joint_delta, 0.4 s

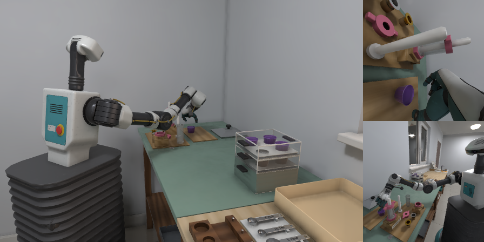R joints 78 6 49 43 -86 -99, 772 -177 88, 57 2 -82, -2 100 1, 41, tips 15 8 125, 15 85 125, 6 44 74, -10 40 66, -21 39 59. Torso joints 199. Base. Camera -707 -992 521, 83 50 -25, 51 -86 -1

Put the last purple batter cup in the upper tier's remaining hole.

R506500467505505463501t500499500i500500500m500500500r500500500l500500500 B500500500
